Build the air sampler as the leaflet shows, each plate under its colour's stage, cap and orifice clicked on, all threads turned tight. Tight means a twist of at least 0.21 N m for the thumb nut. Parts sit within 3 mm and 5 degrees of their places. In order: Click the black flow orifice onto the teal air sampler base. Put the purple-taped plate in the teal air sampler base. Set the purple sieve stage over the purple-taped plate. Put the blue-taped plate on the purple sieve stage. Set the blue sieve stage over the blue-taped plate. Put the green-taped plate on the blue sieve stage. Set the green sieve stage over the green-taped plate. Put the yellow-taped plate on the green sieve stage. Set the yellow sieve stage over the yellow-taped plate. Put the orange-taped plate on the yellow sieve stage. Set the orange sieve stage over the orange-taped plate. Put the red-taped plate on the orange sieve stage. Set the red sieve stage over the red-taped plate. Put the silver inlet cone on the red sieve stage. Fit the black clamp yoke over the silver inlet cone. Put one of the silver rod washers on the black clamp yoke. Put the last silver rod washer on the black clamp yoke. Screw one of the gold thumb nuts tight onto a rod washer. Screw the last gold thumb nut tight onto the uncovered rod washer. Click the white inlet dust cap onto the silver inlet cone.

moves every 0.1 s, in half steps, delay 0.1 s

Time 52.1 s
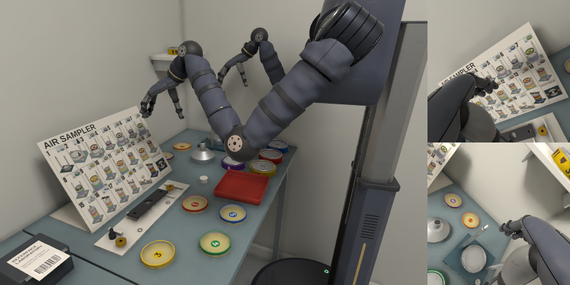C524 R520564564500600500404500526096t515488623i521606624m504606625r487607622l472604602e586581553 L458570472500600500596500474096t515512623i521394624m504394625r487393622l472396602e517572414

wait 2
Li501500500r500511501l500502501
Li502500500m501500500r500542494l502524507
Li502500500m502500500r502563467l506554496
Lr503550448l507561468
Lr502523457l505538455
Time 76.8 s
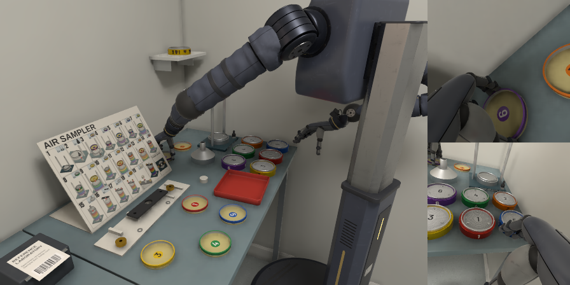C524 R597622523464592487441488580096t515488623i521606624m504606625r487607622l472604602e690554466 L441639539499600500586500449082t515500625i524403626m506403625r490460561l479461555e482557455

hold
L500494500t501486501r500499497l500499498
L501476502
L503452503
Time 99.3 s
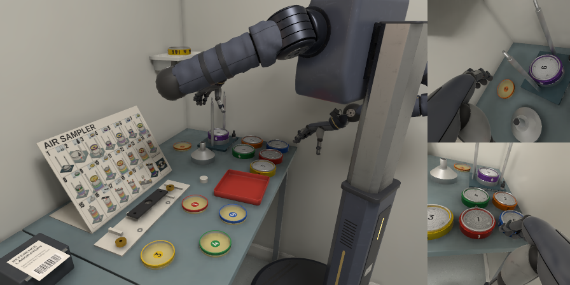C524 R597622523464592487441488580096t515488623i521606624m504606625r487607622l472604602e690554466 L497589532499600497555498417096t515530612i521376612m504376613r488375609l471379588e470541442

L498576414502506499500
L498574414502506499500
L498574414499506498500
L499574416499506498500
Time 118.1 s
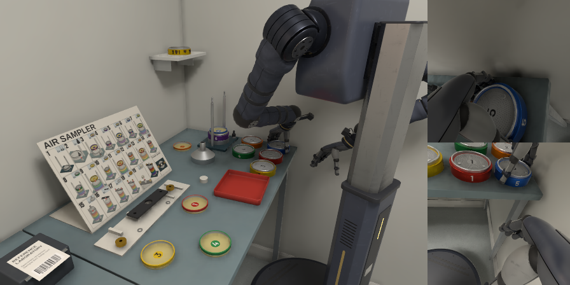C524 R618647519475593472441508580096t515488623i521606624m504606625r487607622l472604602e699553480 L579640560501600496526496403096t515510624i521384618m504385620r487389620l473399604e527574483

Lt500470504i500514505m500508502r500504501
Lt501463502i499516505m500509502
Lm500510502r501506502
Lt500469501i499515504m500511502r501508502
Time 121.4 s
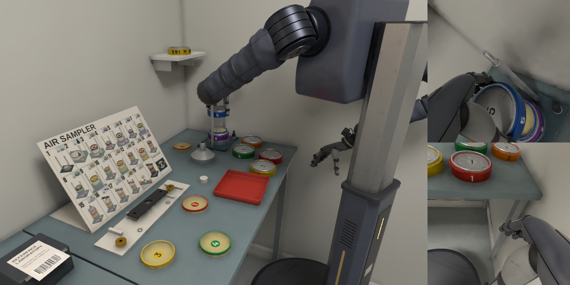C524 R618647519475593472441508580096t515488623i521606624m504606625r487607622l472604602e699553480 L507607581503600496557495418096t515503625i521389620m504386620r487389619l473394601e497556484

L502578499
L502554499
L502528499
hold
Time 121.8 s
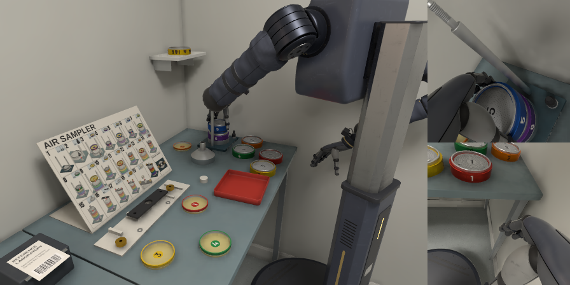C524 R618647519475593472441508580096t515488623i521606624m504606625r487607622l472604602e699553480 L507620581503600496557495418096t515503625i521389620m504386620r487389619l473394601e501560484

hold
hold
hold
L500510500
L498520501498500501500
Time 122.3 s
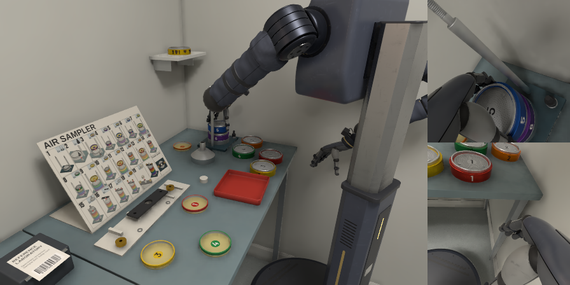C524 R618647519475593472441508580096t515488623i521606624m504606625r487607622l472604602e699553480 L507620581502600496557496418096t515503625i521389620m504386620r487389619l472393601e502560484

L501520502t498470501i498514504m501512502
L501514502
L500512500
L499510498t498478502i499510503m501509502r502506502
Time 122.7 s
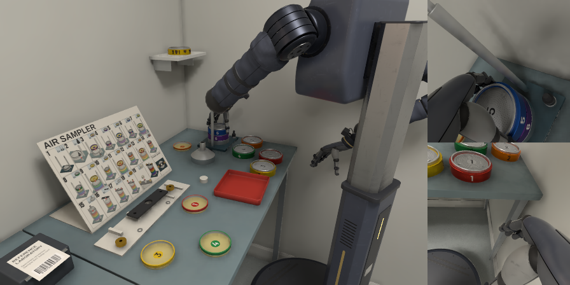C524 R618647519475593472441508580096t515488623i521606624m504606625r487607622l472604602e699553480 L507624581502600496557495418096t515503625i521389620m504386620r487389619l472393601e503561484

L500506500t499493501i500503501m500503501r501502501l500499500
Lt500501500i500499500m500499500r500499500
L498502501t500501500i500498499m500498499r500498499l500498498
Lt500502500i500497498m500497497r500497498l500496497
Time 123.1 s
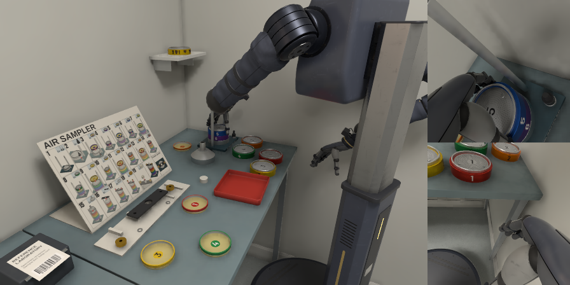C524 R618647519475593472441508580096t515488623i521606624m504606625r487607622l472604602e699553480 L507625581502600496557495418096t515507625i521387619m504385620r487387619l472393600e504561485

Lt500502499i500496496m500496496r500496497l500495497
Lt500513494i500486490m500488491r500489492l499489491
Lt502527484i500486490m500488491r501491493l499490491
Lt500522488i500490494m500493496r501493494
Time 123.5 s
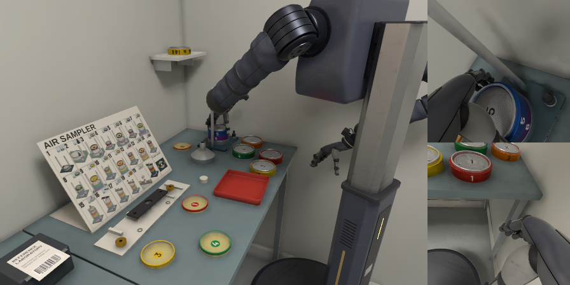C524 R618647519475593472441508580096t515488623i521606624m504606625r487607622l472604602e699553480 L507625581502600496557495418096t515521619i521375610m504374612r487378612l472382592e504561485

Lt497510493i500499500m500501501
L502496499t499500499i500503503m500504503r500499499
L500476500i500505503
L500452500i500503502
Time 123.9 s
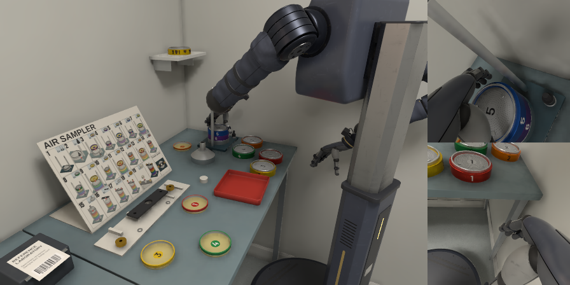C524 R618647519475593472441508580096t515488623i521606624m504606625r487607622l472604602e699553480 L507623581502600496557495418096t515531612i521375611m504375613r488375610l471379589e503561485

L500424500e472478500
L500406497e467470501
L495396491e465468498
L494398479e464470490
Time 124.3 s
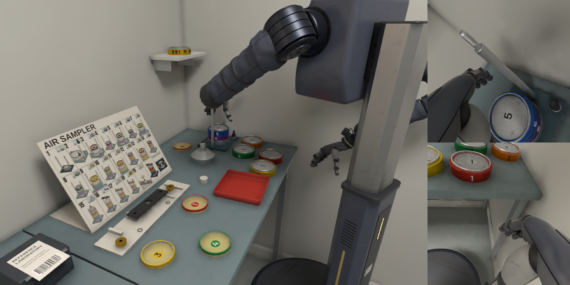C524 R618647519475593472441508580096t515488623i521606624m504606625r487607622l472604602e699553480 L507604581502600496557496418096t515530612i521376612m504376613r488375610l471379589e497556484

L485412456
L479426432500502500500
L472440414
L470450409500502500500
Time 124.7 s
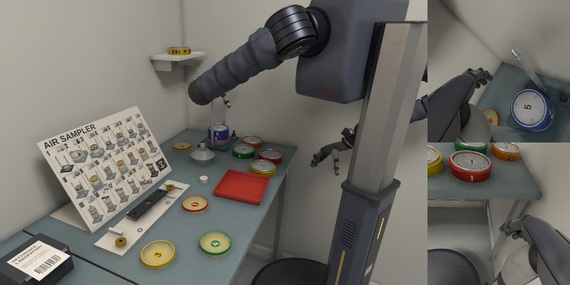C524 R618647519475593472441508580096t515488623i521606624m504606625r487607622l472604602e699553480 L502587568501600497557497418096t515530612i521376612m504376613r488375610l471379589e486552474

L471470403
L471492400e459494404
L474518400
L477536401500502500500
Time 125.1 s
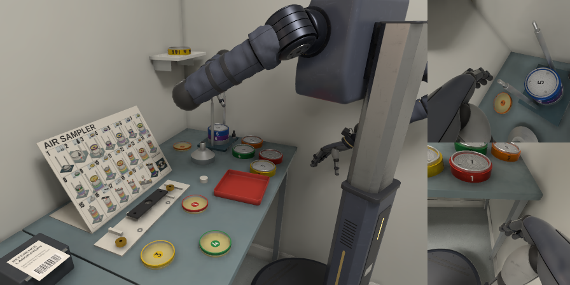C524 R618647519475593472441508580096t515488623i521606624m504606625r487607622l472604602e699553480 L496584546501600497556497417096t515530612i521376612m504376613r488375610l471379589e478551454

L481548403
L482550404
L485552404
L488552405500502500500
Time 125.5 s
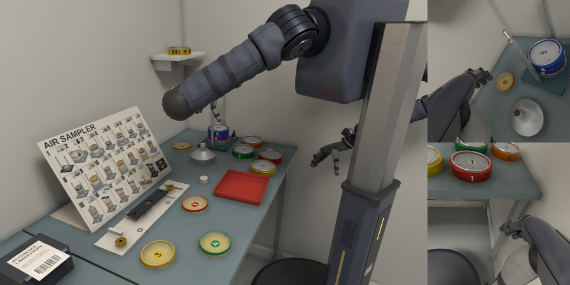C524 R618647519475593472441508580096t515488623i521606624m504606625r487607622l472604602e699553480 L492595525501600497555497417096t515530612i521376612m504376613r488375610l471379589e476550430

L490552405
L490550405500502500500
L490550405
L492550404500502500500
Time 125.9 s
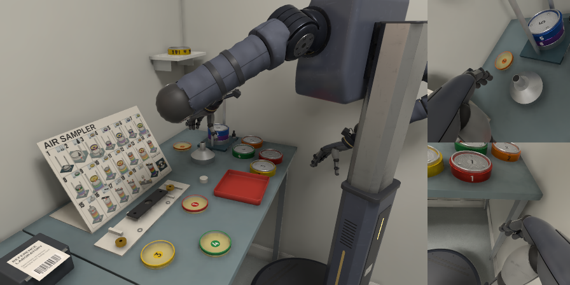C524 R618647519475593472441508580096t515488623i521606624m504606625r487607622l472604602e699553480 L489606505501600498554498416096t515530612i521376612m504376613r488375610l471379589e477543409

L493552405
L495550404
L496544403500500500500
L500538400
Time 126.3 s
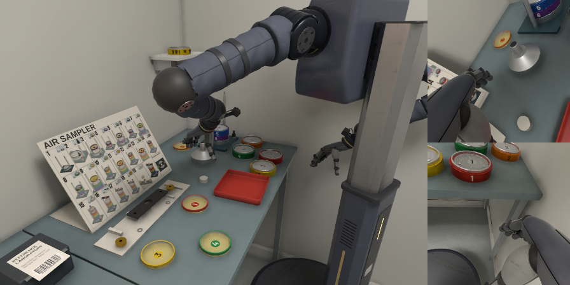C524 R618647519475593472441508580096t515488623i521606624m504606625r487607622l472604602e699553480 L488617484500600498553498415096t515530612i521376612m504376613r488375610l471379589e479530395

L504528397500502500500
L506518393
L509512393500502500500
L510510394
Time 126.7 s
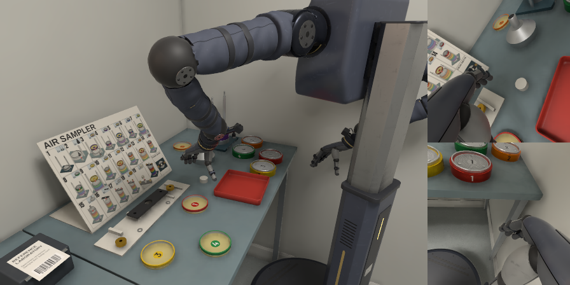C524 R618647519475593472441508580096t515488623i521606624m504606625r487607622l472604602e699553480 L489621461500600498552499415096t515530612i521376612m504376613r488375610l471379589e480515389

L515510393503500500500
L519510395503502500500
L520510397
L521510396
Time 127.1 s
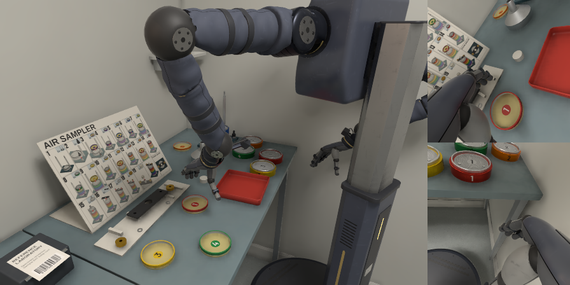C524 R618647519475593472441508580096t515488623i521606624m504606625r487607622l472604602e699553480 L493623437500600499551500414096t515530612i521376612m504376613r488375610l471379589e479505389

L521510396
L521510396500502500500
L521510398
L520510407500502500500
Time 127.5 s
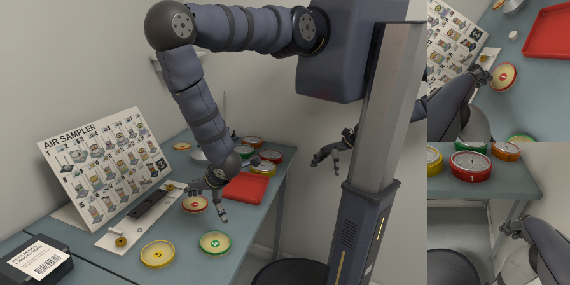C524 R618647519475593472441508580096t515488623i521606624m504606625r487607622l472604602e699553480 L497626415500600500550500414096t515530612i521376612m504376613r488375610l471379589e480504389

L515508426
L513506449
L507502474500500500500
L501500492
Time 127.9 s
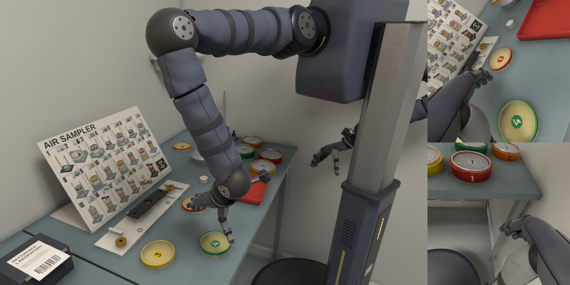C524 R618647519475593472441508580096t515488623i521606624m504606625r487607622l472604602e699553480 L500627403500600500550500413096t515530612i521376612m504376613r488375610l471379589e480507388

hold
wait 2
Lt500499501i500502502m500501501r500502501
Lt500494505i501508507m501505505r499524507l500507506
Lt501488509i502514511m502511509r500564497l503542518
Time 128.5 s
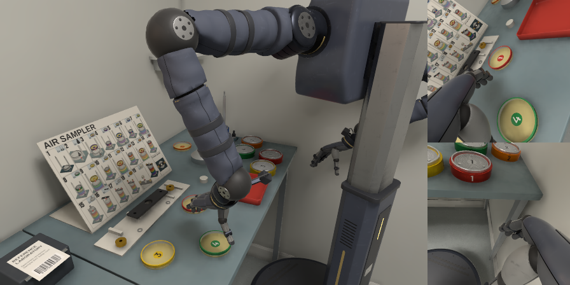C524 R618647519475593472441508580096t515488623i521606624m504606625r487607622l472604602e699553480 L499627402500600500550500413096t515530613i521377613m504376614r488377611l471380589e480507388

Lt502485509i502516510m502515510r502575471l507573500
Lt500488506m502513507r503555454l508569466
Ll505538457
Lr501505484l502508471
